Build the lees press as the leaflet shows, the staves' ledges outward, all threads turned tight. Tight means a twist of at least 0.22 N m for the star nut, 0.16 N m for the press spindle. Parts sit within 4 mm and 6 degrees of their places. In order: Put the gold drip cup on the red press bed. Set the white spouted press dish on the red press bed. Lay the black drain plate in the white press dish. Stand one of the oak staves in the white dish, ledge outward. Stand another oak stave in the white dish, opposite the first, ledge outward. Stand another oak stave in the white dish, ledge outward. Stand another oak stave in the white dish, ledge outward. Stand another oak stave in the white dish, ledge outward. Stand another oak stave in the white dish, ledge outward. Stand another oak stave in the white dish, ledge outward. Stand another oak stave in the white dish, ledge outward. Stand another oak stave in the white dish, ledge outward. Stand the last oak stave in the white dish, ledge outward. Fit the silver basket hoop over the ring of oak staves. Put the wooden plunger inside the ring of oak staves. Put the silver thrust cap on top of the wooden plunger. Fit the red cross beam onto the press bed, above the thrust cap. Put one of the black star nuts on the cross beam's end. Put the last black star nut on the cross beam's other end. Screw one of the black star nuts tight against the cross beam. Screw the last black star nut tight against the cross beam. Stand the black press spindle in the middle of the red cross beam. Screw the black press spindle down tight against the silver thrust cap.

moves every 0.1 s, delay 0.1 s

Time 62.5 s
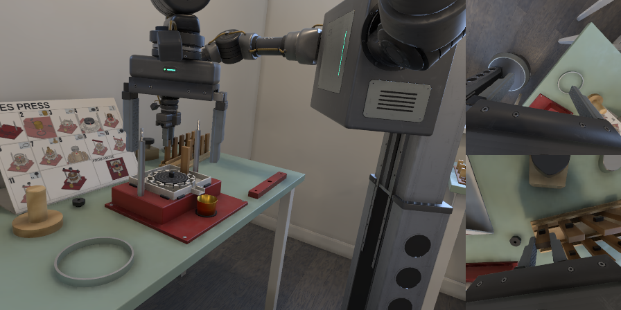C515 R440579558500600500535500594026e494480562 L481530359500600500401500514110e517441314

R500496500
R500490500
R500479500500498500500
R501467499500493500500
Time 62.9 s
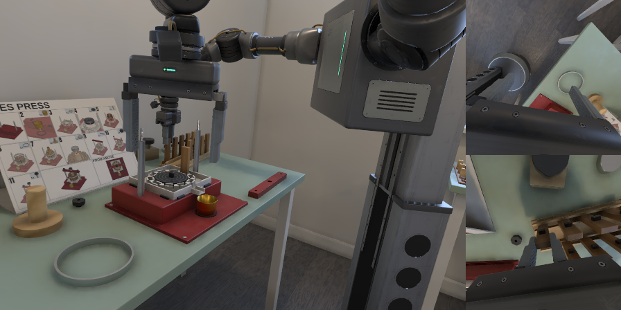C515 R439577558500600500535500594026e494479562 L481530359500600500401500514110e517441314

R502458493499487500500
R503454481499481500500
R504463468500478499500
R504477455500478499500
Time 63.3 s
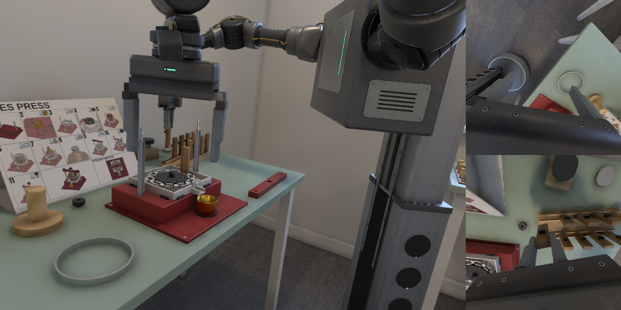C515 R440559552499600499514501599026e496467565 L481530359500600500401500514110e517441314

R505490446500479499500
R506496441500479500500e488488477
R506499439500479500500e486492473
R506499438500480500500e486495471
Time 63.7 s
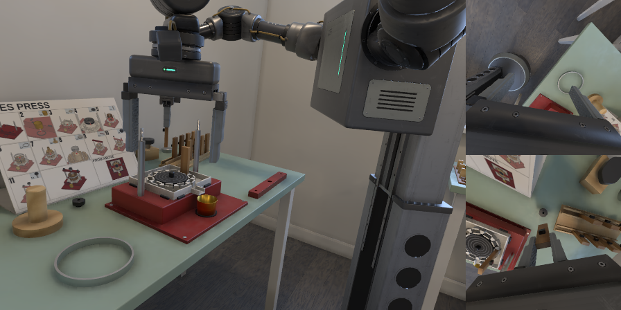C515 R443555529500600500482500598026e493460558 L481530359500600500401500514110e517441314

R507500438499480500500e485498467
R506499438499480500500
R506499439500480500500
R507499438500479500500
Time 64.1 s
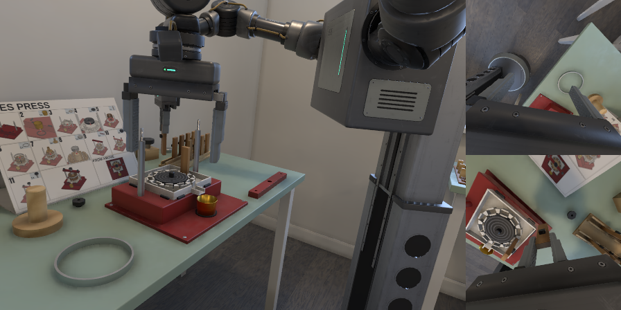C515 R446555506500600500458500591026e488458544 L481530359500600500401500514110e517441314

R506499441500480500500
R506499445499482500500
R505500455499485500500
R504500464500488500500
